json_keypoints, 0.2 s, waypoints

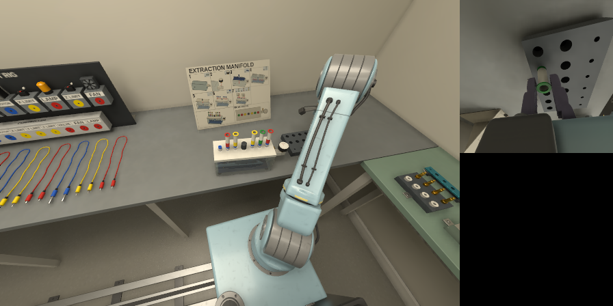R 480 -393 69, 0 0 -100, -100 6 0, 20. Base. Head -15 52. Camera 13 165 608, 60 -16 -79, -26 -97 0
{"arm": {"points": [480.3, -393.6, 189.2, 499.9, -394.3, 69.1, 460.5, -392.1, 69.2]}, "base": [0.0, 0.0, 0.000], "head": [-0.262, 0.906]}

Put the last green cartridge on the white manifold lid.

{"arm": {"points": [480.3, -393.7, 200.2, 490.2, -393.8, 80.2, 470.2, -392.7, 80.2]}, "base": [0.0, 0.2, 0.000]}
